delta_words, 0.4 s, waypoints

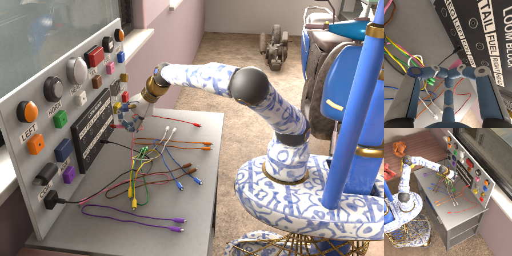R -227 599 1011, -58 81 7, -31 -30 90, 0, tips 0 -7 133, 7 4 130, -6 6 134. Base. Camera 742, 0 51 86, 100 -1 0

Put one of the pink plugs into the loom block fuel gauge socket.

R left 48 up 1 away 12 tipaway 0 open 8t500517486i485491486m521486479 B500500500
